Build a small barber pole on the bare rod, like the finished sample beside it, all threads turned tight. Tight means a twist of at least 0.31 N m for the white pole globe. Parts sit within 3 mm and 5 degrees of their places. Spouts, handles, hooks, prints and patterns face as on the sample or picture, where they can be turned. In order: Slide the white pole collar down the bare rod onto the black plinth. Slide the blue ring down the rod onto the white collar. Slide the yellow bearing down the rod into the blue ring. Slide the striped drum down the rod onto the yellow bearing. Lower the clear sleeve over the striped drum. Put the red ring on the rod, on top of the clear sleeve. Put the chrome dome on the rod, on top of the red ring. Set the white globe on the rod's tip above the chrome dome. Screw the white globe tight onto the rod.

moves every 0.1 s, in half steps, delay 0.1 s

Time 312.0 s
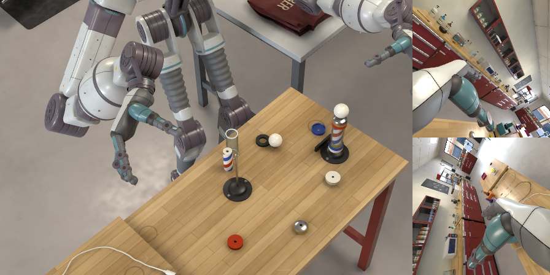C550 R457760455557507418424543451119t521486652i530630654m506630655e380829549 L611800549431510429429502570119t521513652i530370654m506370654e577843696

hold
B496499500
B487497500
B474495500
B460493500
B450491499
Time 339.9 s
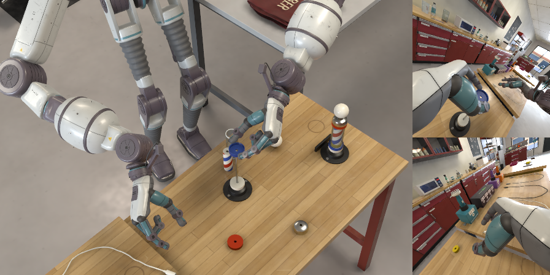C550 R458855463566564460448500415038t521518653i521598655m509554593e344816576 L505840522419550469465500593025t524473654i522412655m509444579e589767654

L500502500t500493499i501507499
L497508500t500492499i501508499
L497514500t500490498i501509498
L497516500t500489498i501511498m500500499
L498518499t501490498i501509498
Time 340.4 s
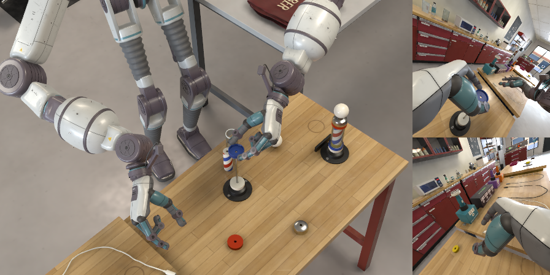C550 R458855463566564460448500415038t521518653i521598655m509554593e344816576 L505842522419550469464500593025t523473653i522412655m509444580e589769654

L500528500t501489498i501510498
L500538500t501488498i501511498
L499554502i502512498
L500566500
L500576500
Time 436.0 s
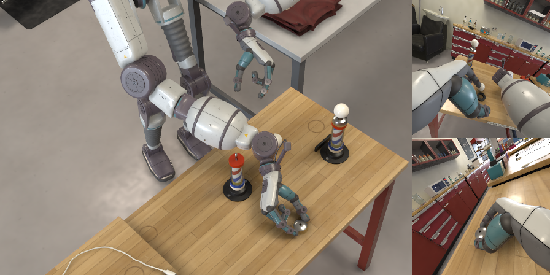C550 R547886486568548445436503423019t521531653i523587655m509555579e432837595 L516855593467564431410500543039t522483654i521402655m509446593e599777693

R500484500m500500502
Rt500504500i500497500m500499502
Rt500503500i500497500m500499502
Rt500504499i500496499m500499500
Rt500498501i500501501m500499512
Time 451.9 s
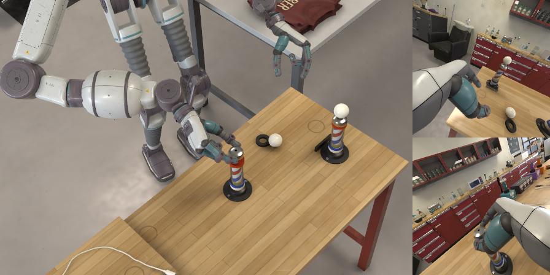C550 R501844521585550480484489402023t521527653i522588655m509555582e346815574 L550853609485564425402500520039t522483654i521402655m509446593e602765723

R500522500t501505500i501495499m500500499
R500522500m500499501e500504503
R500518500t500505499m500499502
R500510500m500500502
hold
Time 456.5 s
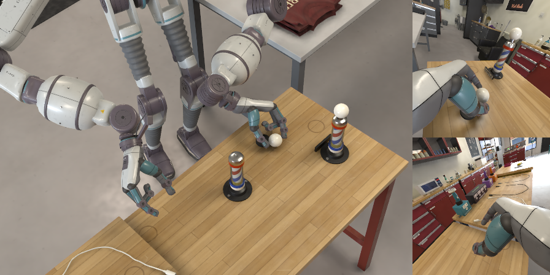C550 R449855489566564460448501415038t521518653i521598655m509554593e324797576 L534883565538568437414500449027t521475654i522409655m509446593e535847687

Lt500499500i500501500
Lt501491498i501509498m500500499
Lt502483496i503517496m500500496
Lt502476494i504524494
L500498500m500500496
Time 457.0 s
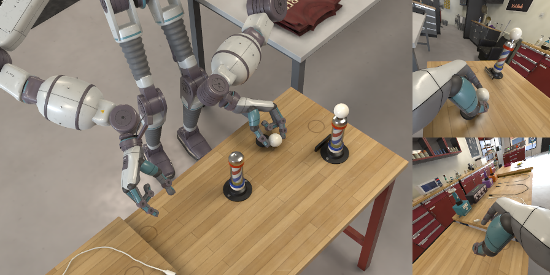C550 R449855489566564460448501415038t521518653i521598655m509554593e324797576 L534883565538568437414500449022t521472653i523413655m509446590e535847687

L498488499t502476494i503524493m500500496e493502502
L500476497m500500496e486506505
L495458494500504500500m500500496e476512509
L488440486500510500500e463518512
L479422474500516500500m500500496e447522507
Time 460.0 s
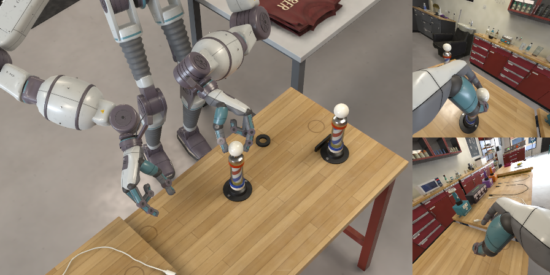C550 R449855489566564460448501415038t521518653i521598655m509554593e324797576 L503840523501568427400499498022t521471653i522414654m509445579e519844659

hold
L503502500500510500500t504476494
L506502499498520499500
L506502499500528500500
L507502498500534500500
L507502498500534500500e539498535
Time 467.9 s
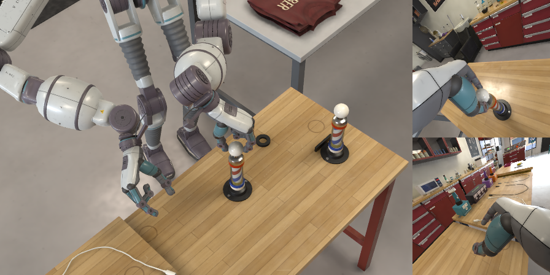C550 R449855489566564460448501415038t521518653i521598655m509554593e324797576 L503838521499600500400499507022t521472653i523415654m509446588e488829628

Lm500500496
hold
Lm500500496e492500501
hold
hold
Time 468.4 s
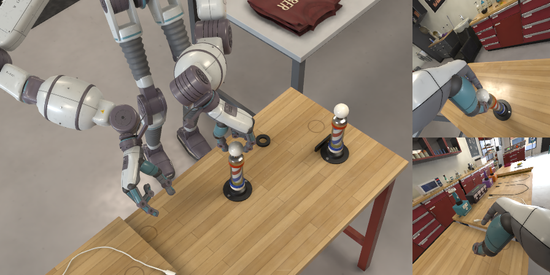C550 R449855489566564460448501415038t521518653i521598655m509554593e324797576 L503838521499600500400499508022t521473653i523415654m509446582e487829628

Lm500498498
hold
hold
L497496500500516497500e537506508
L498496499500536497500e582510518
L500496500500558500500e623506526
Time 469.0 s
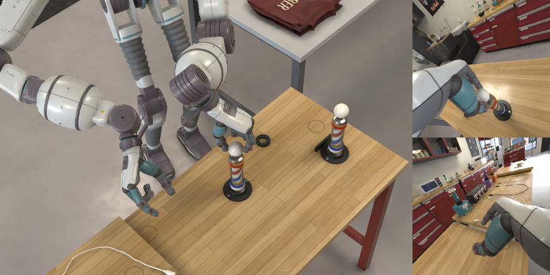C550 R449855489566564460448501415038t521518653i521598655m509554593e324797576 L503838521500600500401500512023t521472653i522414655m509444578e490829629

L500498500500574503500e598516540
L500498500500582503500e523538553
L497496500500580503500e450550552
L498496499499566502500e421542541
L498498499497548500500e419526527
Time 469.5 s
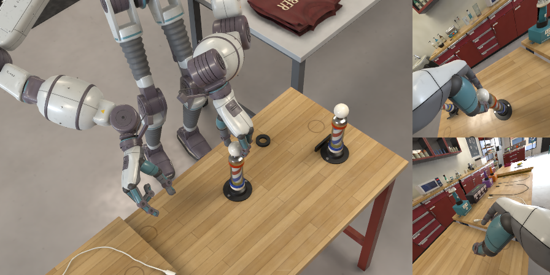C550 R449855489566564460448501415038t521518653i521598655m509554593e324797576 L503838521500600501433499574023t522472653i522414655m509444578e503836639

L499498502497526500500e447514513
hold
L500498500
hold
Lt501486497i502514497
L500496500t501495499i501505499
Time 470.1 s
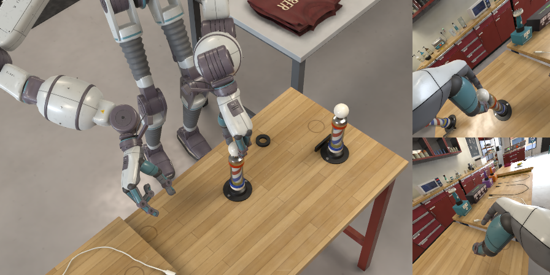C550 R449855489566564460448501415038t521518653i521598655m509554593e324797576 L503838521500600500446500584023t522472653i522415655m509444578e492840642

Lt500501500i500499500
hold
Li500499500
L500498500t500501500
L500500500500498500500t500503500i499497500
L500502500500482500500t500507500i499493500m500501504e511496496
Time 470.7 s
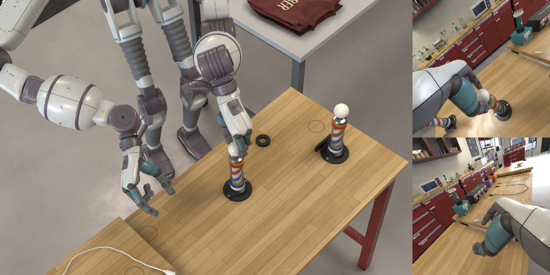C550 R449855489566564460448501415038t521518653i521598655m509554593e324797576 L503838521500600500446500584026t522474653i522412655m509444578e492840642

L499502502500464500500t499497500i500502500m500502515e530488487
L500500500500444500500t500494500i501506500e545476474
L500500500500428500500i501506500e548464456
L501502498502420501500t500494500i500501500e545452444
L501500498502422501500t500497499i500505499e511452443
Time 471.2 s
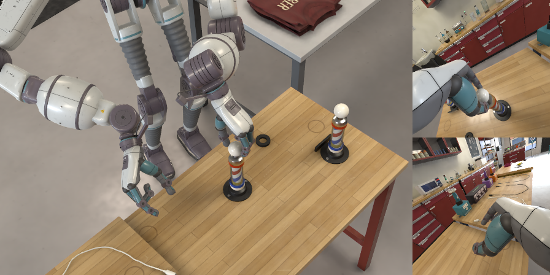C550 R449855489566564460448500415038t521518653i521598655m509554593e324797576 L503838521500600499417500556023t521473653i523412655m509446593e500835637

L501498498500436500500t501490498i501512498m500500497e436472459
L500498500501452498500t503482496i503518496m500501496e391490475
L497500500503474500500t503478495i502518495
Li502518495m500500496e471498495
Lm500500496
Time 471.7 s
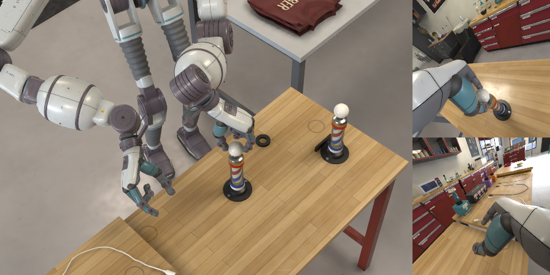C550 R449855489566564460448501415038t521518653i521598655m509554593e324797576 L503838521500600500400500508021t521472653i523414655m509447590e488829628

Li503519495m500500496
Lt502483496i502516496m500500496
Lt502489498i501510498m500500496
L500502500t502491499i501509499m500500496
Lm500500496
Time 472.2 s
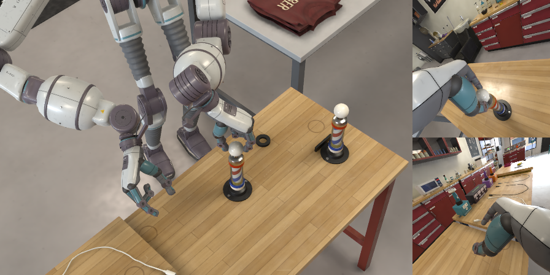C550 R449855489566564460448501415038t521518653i521598655m509554593e324797576 L503838521500600500400500508021t521471653i522414655m509446584e487829628

Lt502490498i502511498m500499497
L500504500t502488498i502512497
Lt502486497i502514496m500498499
Lt502484497i502516496
L500504500500508500500t502481496i502519496e520504507
L500502500500526500500t503480495i503519495e556508515
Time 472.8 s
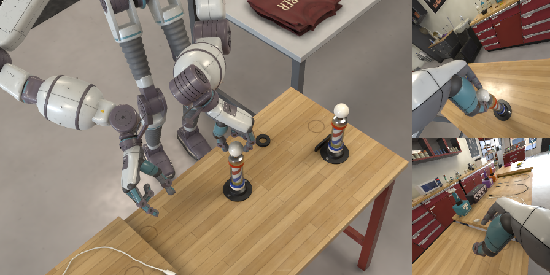C550 R449855489566564460448501415038t521518653i521598655m509554593e324797576 L503838521500600500400500508022t521472653i523414655m509444579e487829628

L501502498500546500500e603510523
L501504498500566500500t502481496i503520495e620512534
L500504500502580501500e565528550
L498502499500584503500e482548557
L498504499499574502500e430550552
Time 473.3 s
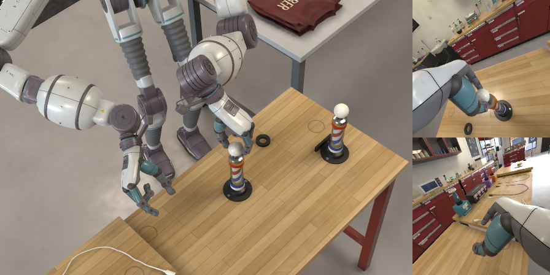C550 R449855489566564460448500415038t521518653i521598655m509554593e324797576 L503838521501600501411501545022t522472653i523415655m509444579e507832635

L498504499497558500500e416536537
L500504500498536499500e434520520
L500504500498516499500
hold
hold
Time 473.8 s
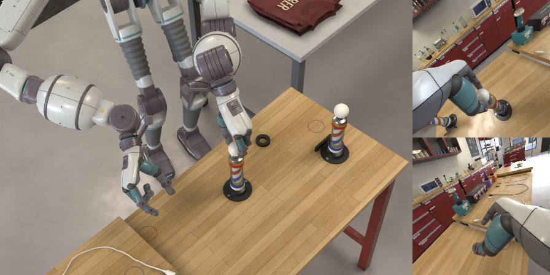C550 R449855489566564460448501415038t521518653i521598655m509554593e324797576 L503838521500600500446500584022t522471653i522415655m509444579e492840642

hold
Lt500490498i501510498
Lt500501500i500501500
Li500499500
hold
Lt500501500i500499500
Li500499500
Lt500504500i499495500m500500501
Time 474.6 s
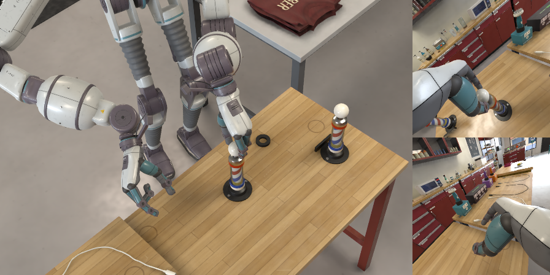C550 R449855489566564460448501415038t521518653i521598655m509554593e324797576 L503838521500600500446500584026t522474653i522412655m509444579e492840642

Lt500508500i499491500m500501506
Lt499509500i499491500m500502509
Lt500504500i500495500m500502509
Lt499501500m500500507
Lt500499500m500499505
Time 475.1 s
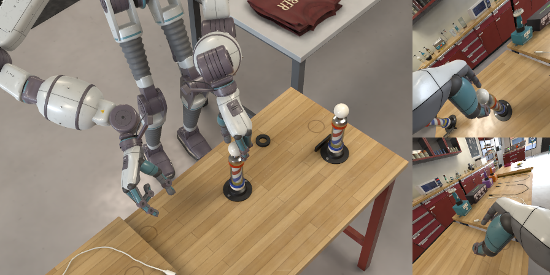C550 R449855489566564460448501415038t521518653i521598655m509554593e324797576 L503838521500600500446500584037t522482653i521403655m509446588e492840642

hold
hold
hold
hold
L500500500500492500500m500500501e501498498
L500502500500476500500e516494492
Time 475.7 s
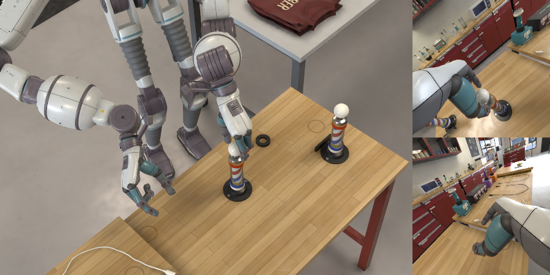C550 R449855489566564460448501415038t521518653i521598655m509554593e324797576 L503838521500600500445500584037t522482653i522403655m509445592e492840642

L500502500500456500500t500496500i500504500e536484482
L500502500500438500500t500495500i500505500e550472468
L500498500500426500500i500506500e549458452
L503500500502422501500t500496500i501506500e544448443
L501498498502430501500t500496500i501506500
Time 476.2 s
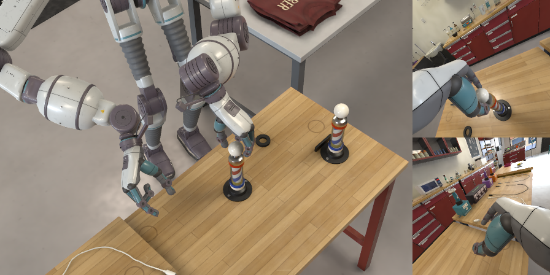C550 R449855489566564460448500415038t521518653i521598655m509554593e324797576 L503839521500600500411500545030t522477653i522408655m509445593e501834636

L501498498500446500500t500496500i501506500e430482467
L497500500500466500500t500501500i501506500e412496483
L497500500501484498500i500506500
Lt500496499i500505499
Lt501488498i501512497m500500497
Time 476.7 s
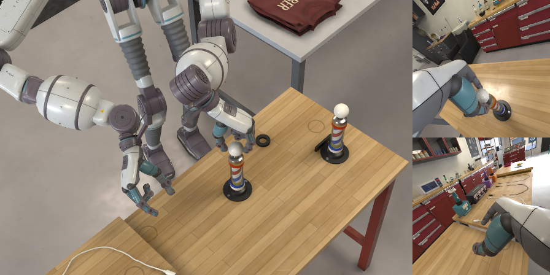C550 R449855489566564460448501415038t521518653i521598655m509554593e324797576 L503838521500600500401501511026t521476654i523414656m509445593e491829628

L499500502502502501500t501481496i502517495m500501496
Lt502480496i503518495
Lt501480496i503519495m500500496
L497498500500510500500m500500496e516504505
L497498500500526500500m500500496e554506511
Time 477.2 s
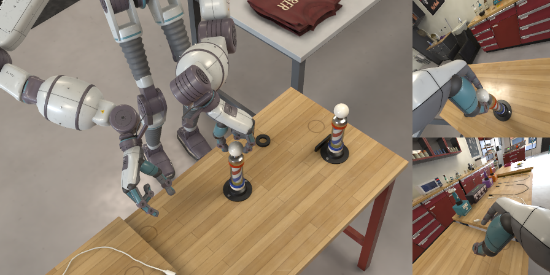C550 R449855489566564460448501415038t521518653i521598655m509554593e324797576 L503839521500600500401500512022t522473653i523416655m509446588e491829628

L497498500500546500500m500500496e600506521
L499500502499566502500
L499500502500578503500m500500496e530534550
L497498500500580503500e459550554
L497498500499572502500m500500496e419548547
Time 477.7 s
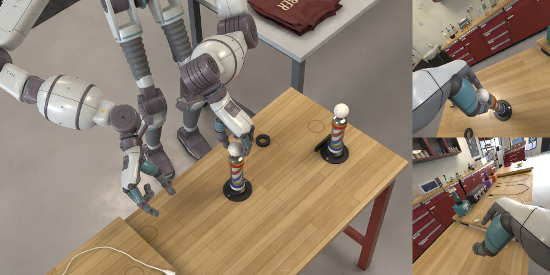C550 R450855489566564460448500415038t521518653i521598655m509554593e324797576 L503839521500600501421500561022t522473653i523415655m509446582e507833636

L499498502497556500500e410534532
L500498503498538499500e425518519
Lm500499499
L502500501500504500500
hold
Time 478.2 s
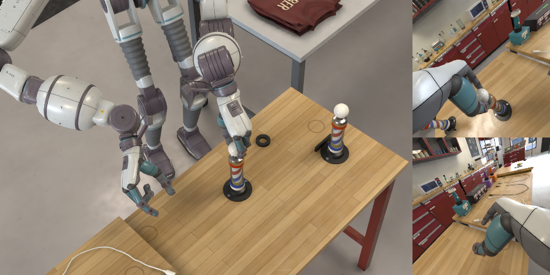C550 R449855489566564460448501415038t521518653i521598655m509554593e324797576 L503839521500600500448500586022t522473653i523416655m509445579e490840643

hold
L500496500t500490498i501511497
L499494502t500499500i500501500
Lt500501500i500499500
hold
L502496501t500501500
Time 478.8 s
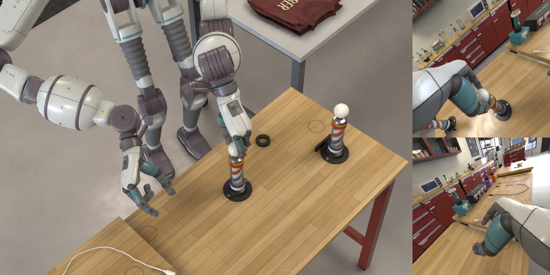C550 R449855489566564460448501415038t521518653i521598655m509554593e324797576 L502838521500600500448500586025t522474653i523413655m509445578e490840642

L502500501500498500500t500501500i500500499
L500502500500484500500t500504500i500497500e500498497
L500502500500468500500t500497500i500501500m499501514e509494492
L500502500500448500500t500494500i499500500e525486481
L500502500500434500500t500494500e534476468
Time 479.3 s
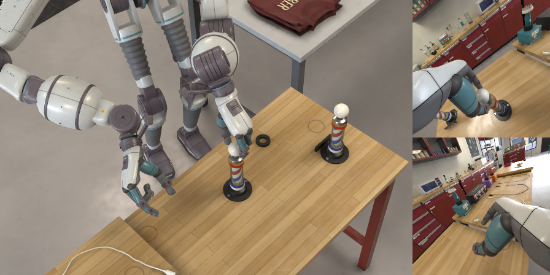C550 R449855489566564460448501415038t521518653i521598655m509554593e324797576 L503838521500600500438500579028t522476653i523411655m509445581e491839641

L501500498500428500500t499500500i500502500m500499504e536464457
L503500500500428500500t500494499i501510499m500499500e530458450
L503498500502440501500t501487497i502516496m500500496e520462455
L500500500503458500500t503480496i503520495e504472465
L500498500503478500500i503518495m500500496
